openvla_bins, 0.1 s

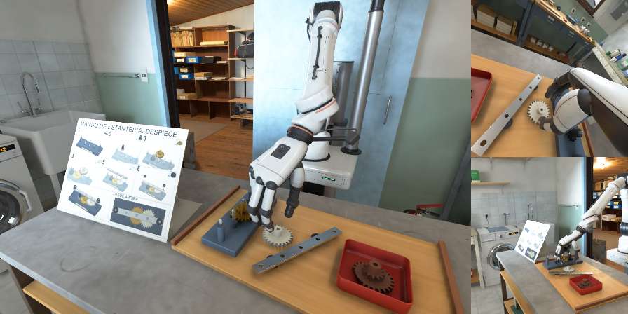R 106 148 602, 2 92 38, -81 23 -53, 54, tips 22 29 177, 33 104 178, 9 104 178, -14 57 94, -30 56 84. Base. Camera 1306, -2 -92 -38

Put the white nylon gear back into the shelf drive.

129 134 130 128 128 128 62 128 130 128 128 126 128 128 125 128 128 128 128 128 128 128 128 128 128
